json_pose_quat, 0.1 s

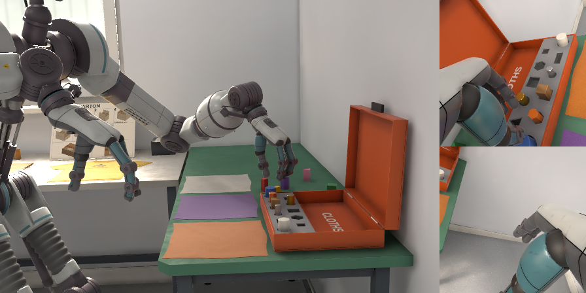R 538 -297 223, 0 0 -100, 100 1 0, 119, tips 21 -14 152, 30 130 154, 6 130 155. L 702 281 126, 1 1 -100, -95 32 -1, 32, tips 21 -32 153, 30 -84 154, 5 -84 155. Camera 1138 -1027 461, -41 89 -18, 91 42 -4
{"right": {"position": [0.538, -0.297, 0.223], "rotation": [0.001, -0.704, -0.710, 0.000], "gripper": 0.119, "thumb": [0.021, -0.014, 0.152], "index": [0.030, 0.130, 0.154], "middle": [0.006, 0.130, 0.155]}, "left": {"position": [0.702, 0.281, 0.126], "rotation": [0.006, -0.582, 0.813, -0.001], "gripper": 0.032, "thumb": [0.021, -0.032, 0.153], "index": [0.030, -0.084, 0.154], "middle": [0.005, -0.084, 0.155]}}

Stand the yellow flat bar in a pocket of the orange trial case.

{"right": {"rotation": [0.001, -0.704, -0.710, 0.001]}, "left": {"position": [0.690, 0.312, 0.125], "rotation": [0.000, -0.516, 0.857, -0.002], "thumb": [0.022, -0.032, 0.153]}}
